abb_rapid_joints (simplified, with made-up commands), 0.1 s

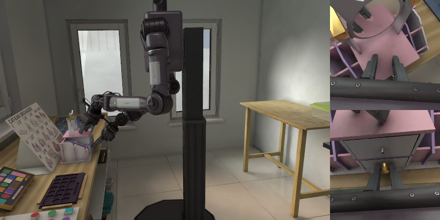R joints -17 -6 -32 80 24 -16 -5, 434 5 775, 75 13 -65, 18 -98 1, 18. L joints -5 11 -32 100 -1 -53 12, 478 26 870, 55 -25 -80, -41 -91 0, 29. Torso joints 851. Base. Camera 41 1260 1251, 0 -97 -22, -100 1 -3
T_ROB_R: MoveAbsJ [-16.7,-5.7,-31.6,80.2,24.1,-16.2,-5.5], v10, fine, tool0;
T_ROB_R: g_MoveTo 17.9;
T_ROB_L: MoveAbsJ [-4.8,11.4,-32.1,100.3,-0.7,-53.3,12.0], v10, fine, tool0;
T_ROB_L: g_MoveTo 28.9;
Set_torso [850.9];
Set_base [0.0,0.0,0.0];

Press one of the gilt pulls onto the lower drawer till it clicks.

T_ROB_R: MoveAbsJ [-16.4,-5.8,-31.5,80.0,24.1,-16.2,-5.5], v20, fine, tool0;
T_ROB_R: g_MoveTo 29.9;
T_ROB_L: MoveAbsJ [-4.6,11.1,-31.8,98.8,-1.3,-53.3,12.0], v80, fine, tool0;
